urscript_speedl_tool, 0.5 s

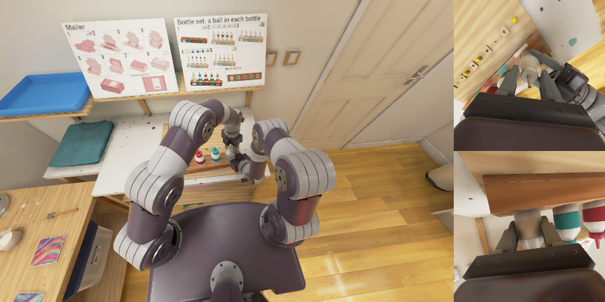R 24 722 445, -46 43 77, -86 -1 -51, 48. L 23 656 446, 0 100 0, 73 0 -68, 45. Base. Camera 806, 0 84 54, 100 0 0

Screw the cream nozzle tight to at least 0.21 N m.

speedl(in_tool([0.000, 0.000, 0.000, 0.00, 0.00, 0.00]), a=5) # right
rq_move(151) # right
speedl(in_tool([0.000, 0.000, 0.000, 0.00, 0.00, 0.01]), a=5) # left
rq_move(195) # left
set_base([0.000, 0.000, 0.000])
